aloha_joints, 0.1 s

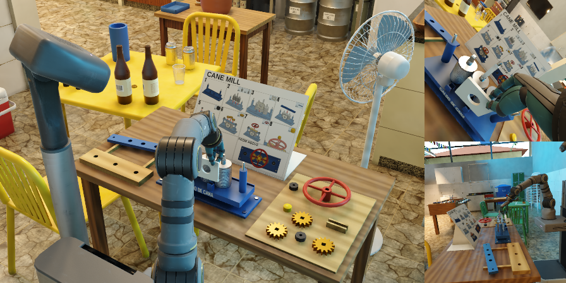R joints -32 16 -7 97 -14 33 28, 526 206 155, -1 2 -100, 99 14 0, 0, tips 12 31 104, 18 44 105, 1 43 104. Torso joints 474. Base. Camera -520 -462 985, 72 46 -52, 54 -84 0
[-0.559, 0.276, -0.129, 1.686, -0.249, 0.574, 0.481, 0.00, 0.012, 0.031, 0.104, 0.018, 0.044, 0.105, 0.001, 0.043, 0.104, 0.474, 0.000, 0.000, 0.000]

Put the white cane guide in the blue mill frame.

[-0.615, 0.329, -0.134, 1.654, -0.294, 0.565, 0.570, 0.00, 0.015, 0.062, 0.087, 0.016, 0.020, 0.090, 0.004, 0.032, 0.098, 0.474, 0.000, 0.000, 0.000]
